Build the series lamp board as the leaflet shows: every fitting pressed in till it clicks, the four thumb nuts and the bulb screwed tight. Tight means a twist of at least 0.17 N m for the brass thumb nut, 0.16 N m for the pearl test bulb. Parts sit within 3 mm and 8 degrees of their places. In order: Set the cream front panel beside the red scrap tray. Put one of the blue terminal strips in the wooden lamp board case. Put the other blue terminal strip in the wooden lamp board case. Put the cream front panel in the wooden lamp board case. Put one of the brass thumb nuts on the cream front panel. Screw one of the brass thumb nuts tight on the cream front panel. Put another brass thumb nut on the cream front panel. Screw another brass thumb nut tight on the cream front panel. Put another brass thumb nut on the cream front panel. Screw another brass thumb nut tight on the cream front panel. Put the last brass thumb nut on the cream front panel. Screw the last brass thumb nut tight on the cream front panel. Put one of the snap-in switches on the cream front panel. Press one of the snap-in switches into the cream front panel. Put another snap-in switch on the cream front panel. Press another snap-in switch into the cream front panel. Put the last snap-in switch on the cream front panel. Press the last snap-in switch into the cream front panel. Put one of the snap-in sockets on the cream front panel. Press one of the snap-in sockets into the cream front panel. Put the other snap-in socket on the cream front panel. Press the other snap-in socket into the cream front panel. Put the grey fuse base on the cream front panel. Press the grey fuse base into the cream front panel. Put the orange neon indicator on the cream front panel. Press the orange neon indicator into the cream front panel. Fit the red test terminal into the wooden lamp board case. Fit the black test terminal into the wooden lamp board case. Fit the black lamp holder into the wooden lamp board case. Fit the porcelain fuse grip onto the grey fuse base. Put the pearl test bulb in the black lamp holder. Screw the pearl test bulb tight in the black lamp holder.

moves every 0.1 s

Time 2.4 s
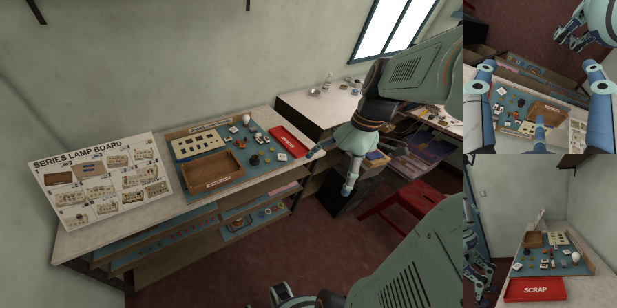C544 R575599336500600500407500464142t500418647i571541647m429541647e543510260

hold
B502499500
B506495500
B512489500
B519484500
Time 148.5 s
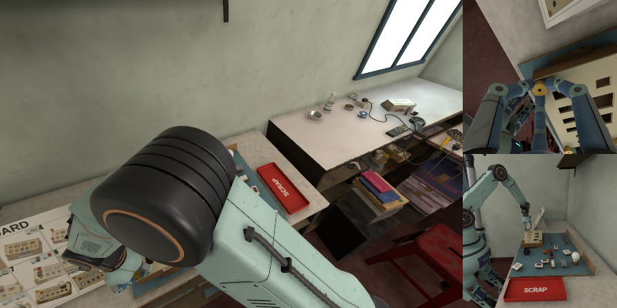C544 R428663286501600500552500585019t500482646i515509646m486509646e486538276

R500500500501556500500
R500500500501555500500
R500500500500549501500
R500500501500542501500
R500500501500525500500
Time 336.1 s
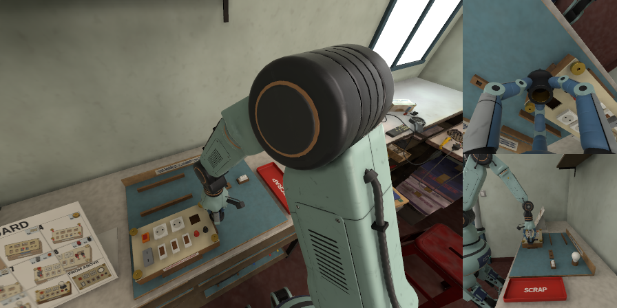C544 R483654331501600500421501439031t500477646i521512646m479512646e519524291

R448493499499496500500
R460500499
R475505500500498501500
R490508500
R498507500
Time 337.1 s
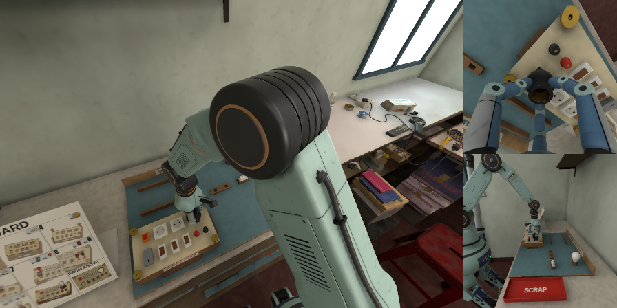C544 R465656331499600499424498435031t500478646i521512646m479512646e510530293

R502504501i481488490
R501504500
R500505500
R500505500
hold
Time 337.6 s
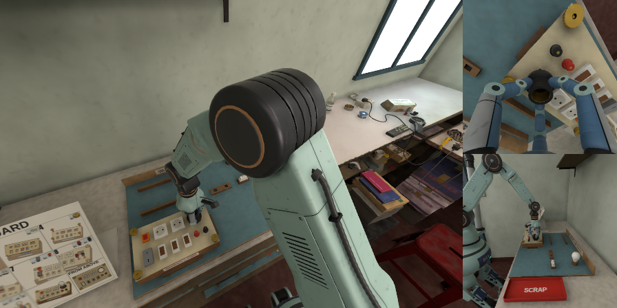C544 R465658331498600498425497434031t500478645i521512646m479512646e509531295

hold
hold
R500504500
R500509500
R500510500
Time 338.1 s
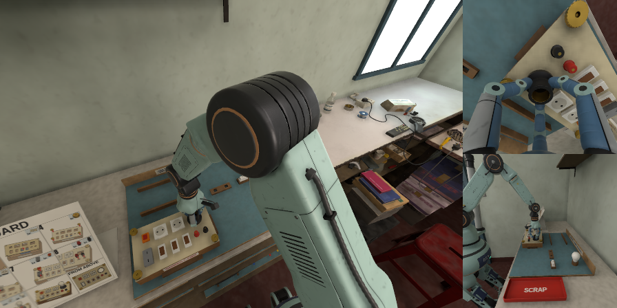C544 R465661331498600498425497434031t500478645i521512646m479512646e508532296

R501508500
R501508500
R500511500
R500511500
hold
R501507500
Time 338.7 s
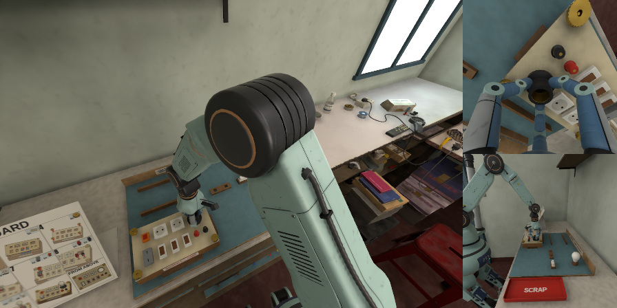C544 R465661332498600498425497434031t500478645i521512645m479512645e507533297

R501503500
R501500500
R501498500
R501497500
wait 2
Rt500508497i490494495m511494495
Rt500500499i499500500m501500500
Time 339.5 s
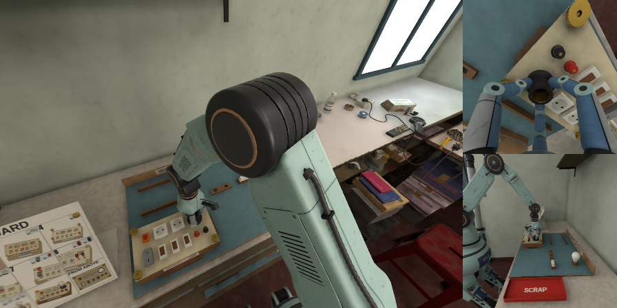C544 R465661331498600498425497434032t500477645i521513646m479512646e508532296

Rt500498500i502501500m498501500
hold
hold
hold
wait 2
R500497499
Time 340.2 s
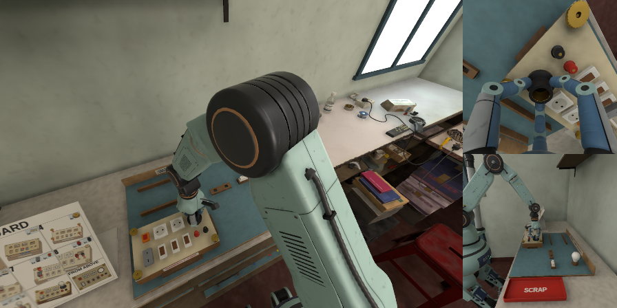C544 R465660331498600498425497434036t500476645i523514646m477514646e508532296

R500494500m501499499
R500491500
R500487500m502499499
R500488500
R500494500
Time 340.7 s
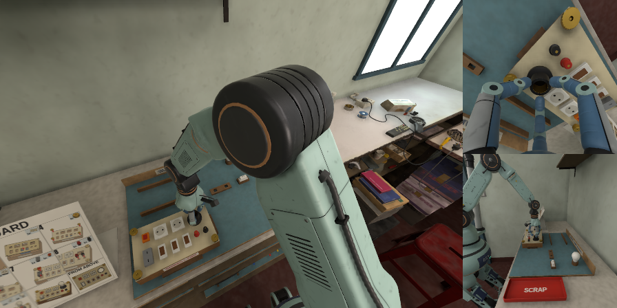C544 R465655331498600498425497434035t500475645i523514646m478513645e510529294

Rt500498501m499501501
Rt500497501i501500501m498501501
Rt500497501m498501501
R504496504500504500500t500501500i500499500m500500501
R512490513499512500500t500507498i492495497m508495497
R522489525499524499500t500501500i498499500m502499500
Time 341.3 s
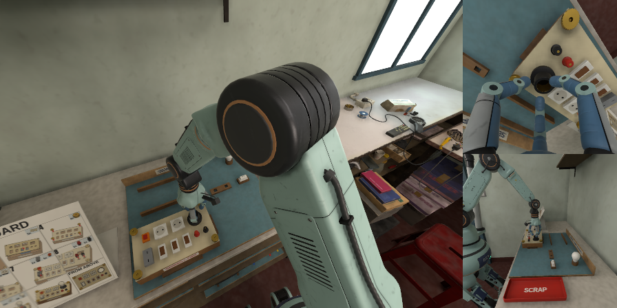C544 R468653334498600498420497441034t500475646i522512646m478513646e513529294

R532493537500535499500t500506498i491495497m509495497
R538498544500541499500t500499502i501501502m499501502
R540502546500544498500t500504499i495497498m505497498
R540505546500544498500t500497501i503502501m497501501
R540507547500544498500t500498500i503502501m497501501
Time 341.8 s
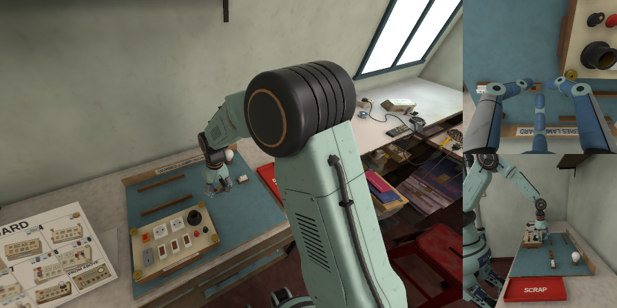C544 R487652357499600498401499513024t500479645i517510645m483510645e520531303

R540509546500543499500t500498501
R539511545501543499500
R537513543501541498500
R535515540501538498500
R528515533501531499500
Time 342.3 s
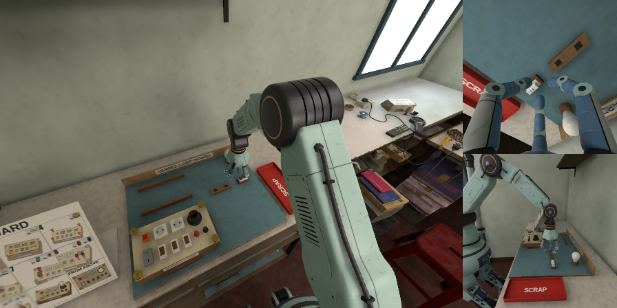C544 R508658381500600499439501580031t500477646i520512646m480511646e527542317

R519515522501521500500
R510512511501511500500
R503505504
hold
hold
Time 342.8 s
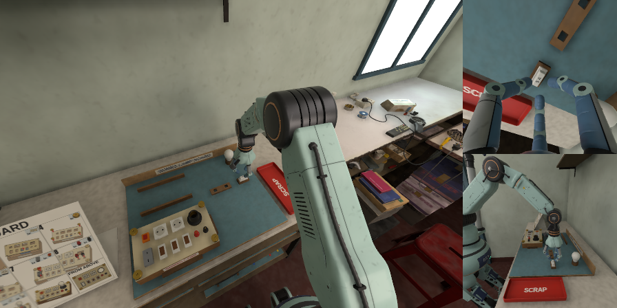C544 R514663387500600499457501590031t500477646i520512646m480511646e529547322

hold
R499507501
R499513501501500499500
R500516500
R500515500
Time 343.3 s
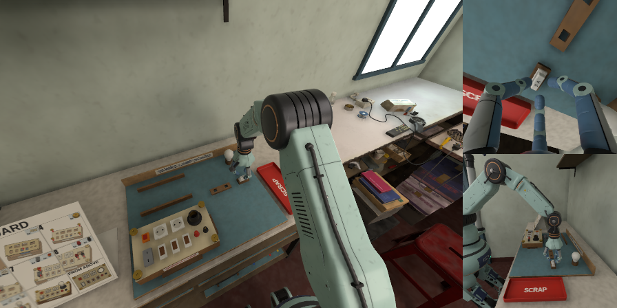C544 R513668387501600500457500590031t500477646i520512646m480511646e528549323

R500512500
R500507500
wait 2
R500500500
hold
Rt500505500i496497500m504498500
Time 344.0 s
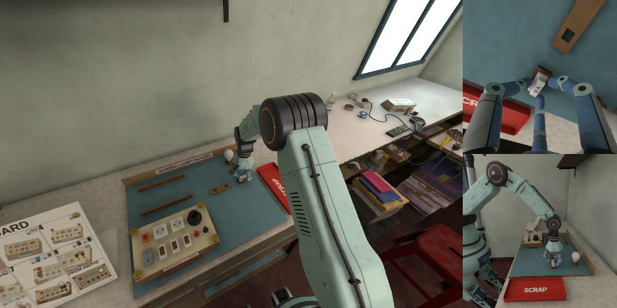C544 R513671387501600500457500590031t500477646i520512646m480511646e528551324

Rt500511500i490494500m510495500
Rt500511500i490494500m510495500
Rt500501499i499499499m501499499
Rt500505496i494495495m506496496
Rt500511493i488490490m512492491
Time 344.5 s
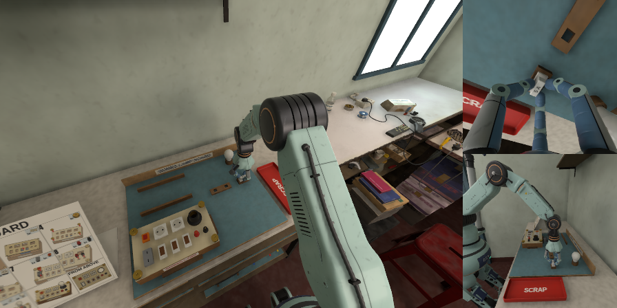C544 R513671387501600500457500590018t500482646i514510646m486509646e528551324

R500499500t500514493i484489490m515490490
R500492500i488492492m512491492
R498483498500501500500t500514493i489491493m510491493
R490477489500506500500
R480474477500512500500
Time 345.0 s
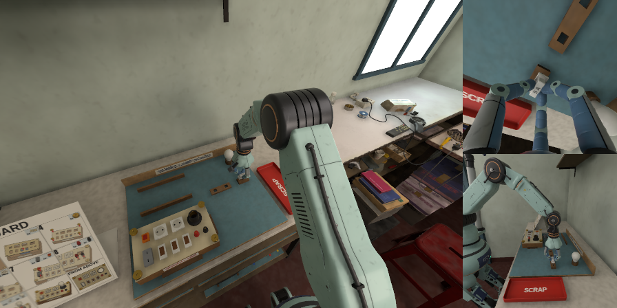C544 R512665385501600500461500592008t500484646i507507642m493507642e528547321

R469476466500517500500
R462480459499520500500
R460483455499522501500
R459485454500523501500
R459486455500523500500
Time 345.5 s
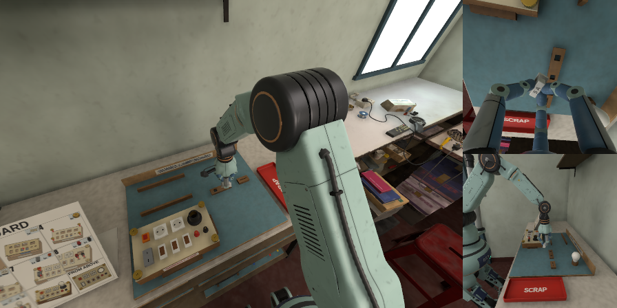C544 R492654363500600501498499600008t500484646i507507642m493507642e521534306

R459488454499523500500
R459490454499523501500
R458490453499523501500
R458491454499523500500
R458492454499524500500
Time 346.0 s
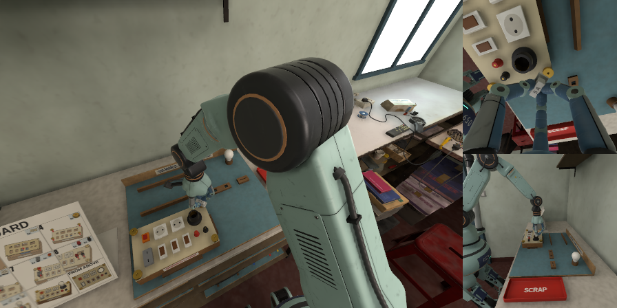C544 R469648338501600501540499591008t500484646i507507642m493507642e514528293

R458494454499524501500
R458496454499523501500
R458497453499524501500
R458499454499524501500
R458503455500523501500
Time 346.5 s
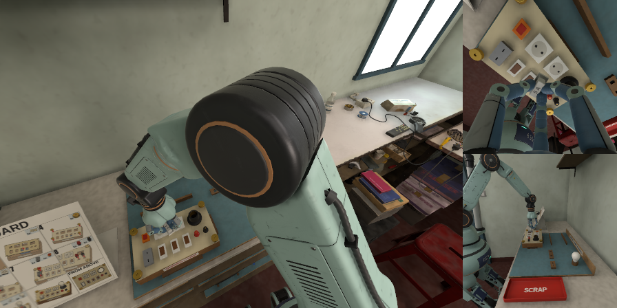C544 R446646313501600500576499565008t500484646i507507642m493507642e504527283

R462508458500521500500
R471514468499516500500
R482517480499510501500
R492515492499505501500
R498510498
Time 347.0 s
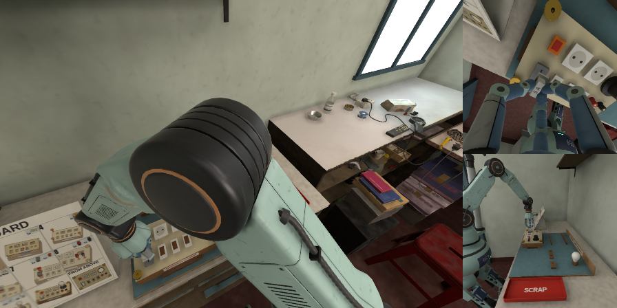C544 R433653298501600500590499543008t500484646i507507642m493507642e494533280

R500505500
hold
hold
R501503501500499502500
R501506501500498504500
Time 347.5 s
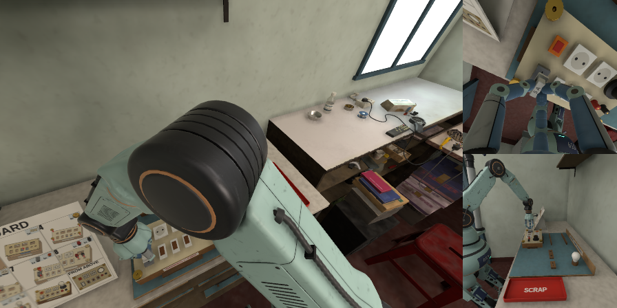C544 R433655298500600500590501544008t500484646i507507642m493507642e493533280

R501506501
R500505501
R500505500
R500504500
R500504500
